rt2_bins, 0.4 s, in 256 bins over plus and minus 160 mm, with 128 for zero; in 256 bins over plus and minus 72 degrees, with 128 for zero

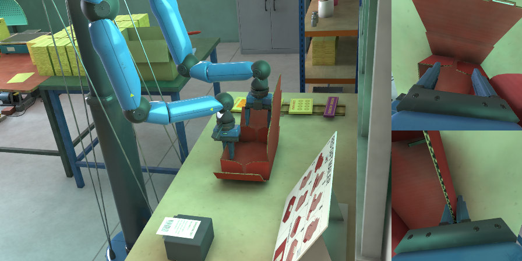R 366 1 19, 1 0 -100, -100 0 -1, 8. L 456 135 93, -10 -1 -100, 99 5 -10, 75. Base. Camera 819 -1398 925, -34 82 -47, 94 32 -12

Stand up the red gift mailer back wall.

0 128 128 128 128 128 128 235 125 128 125 128 126 128 49 128 128 128
